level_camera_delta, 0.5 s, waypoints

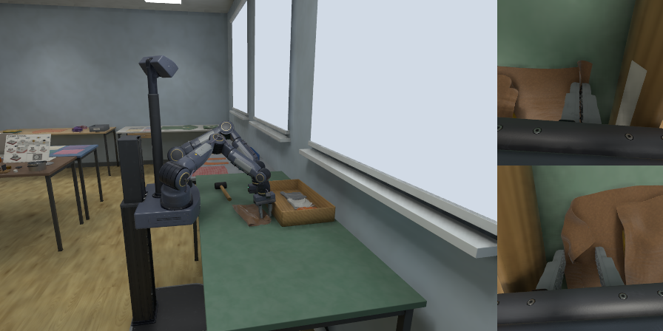R 91 666 1516, 7 100 3, -95 8 -29, 39. L 53 673 1700, 0 100 -1, 98 0 20, 2. Base. Camera 688, 0 25 97, 100 0 0

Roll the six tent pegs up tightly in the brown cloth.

R504500501499500500484 L500500500500500500501 B500500500
